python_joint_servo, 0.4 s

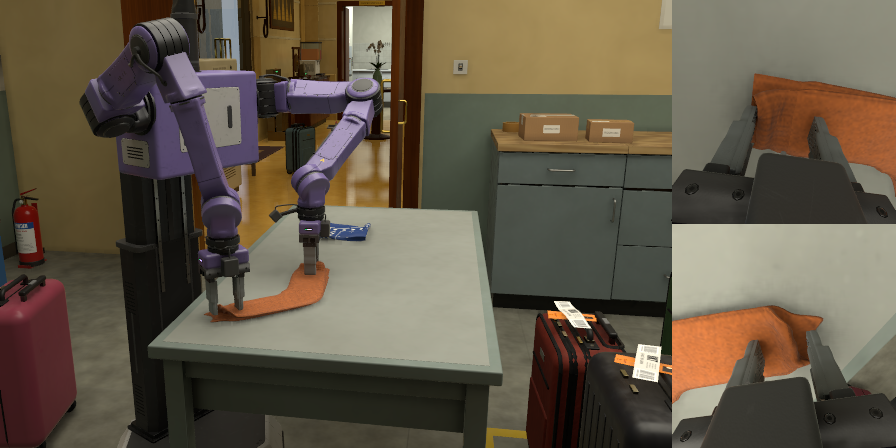R joints 125 8 8 116 -46 -16 73, 410 -225 167, 0 0 -100, -38 -93 0, 45. L joints 94 28 54 113 -82 -68 140, 381 85 166, 0 0 -100, 56 -83 0, 55. Torso joints 798. Base. Camera 1386 -1075 682, -60 76 -26, 78 62 0
right.servo_j([2.175, 0.142, 0.134, 2.017, -0.805, -0.288, 1.279])
right.gripper.move(0.045)
left.servo_j([1.649, 0.492, 0.944, 1.979, -1.434, -1.182, 2.440])
left.gripper.move(0.055)
torso.move(0.798)
base.move(0.000, 0.000, 0.000)

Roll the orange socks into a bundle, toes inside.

right.servo_j([2.181, 0.222, 0.073, 2.058, -0.875, -0.196, 1.210])
right.gripper.move(0.064)
left.servo_j([1.636, 0.606, 0.920, 2.077, -1.572, -1.137, 2.457])
left.gripper.move(0.064)
base.move(0.000, 0.000, 0.001)
